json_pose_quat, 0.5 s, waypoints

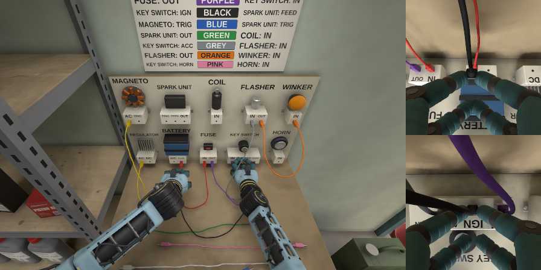R 656 -156 895, 96 0 -27, 0 100 0, 7, tips 19 -12 131, 19 11 132, -19 9 131, -19 -9 131. L 557 88 939, 79 0 -61, 0 100 0, 4, tips 19 9 129, 19 -12 130, -19 -5 131, -19 4 132. Base. Head 0 41. Camera 133 0 1500, 76 0 -65, 0 -100 0
{"right": {"position": [0.656, -0.156, 0.895], "rotation": [0.606, 0.000, 0.796, -0.002], "gripper": 0.007, "thumb": [0.019, -0.012, 0.131], "index": [0.019, 0.011, 0.132], "middle": [-0.019, 0.009, 0.131], "ring": [-0.019, -0.009, 0.131]}, "left": {"position": [0.557, 0.088, 0.939], "rotation": [0.440, 0.000, 0.898, 0.000], "gripper": 0.004, "thumb": [0.019, 0.009, 0.129], "index": [0.019, -0.012, 0.130], "middle": [-0.019, -0.005, 0.131], "ring": [-0.019, 0.004, 0.132]}, "base": [0.000, 0.000, 0.000], "head": [0.001, 0.714]}

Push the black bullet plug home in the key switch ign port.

{"right": {"position": [0.663, -0.156, 0.895], "rotation": [0.609, 0.001, 0.793, -0.001], "gripper": 0.000, "thumb": [0.019, -0.009, 0.131], "index": [0.019, 0.009, 0.132]}, "left": {"position": [0.559, 0.088, 0.937], "rotation": [0.439, 0.000, 0.898, 0.000], "gripper": 0.000, "thumb": [0.019, -0.022, 0.108], "index": [0.019, 0.034, 0.083], "middle": [-0.019, 0.041, 0.081], "ring": [-0.019, -0.043, 0.079]}, "base": [0.001, 0.000, 0.000], "head": [0.003, 0.713]}
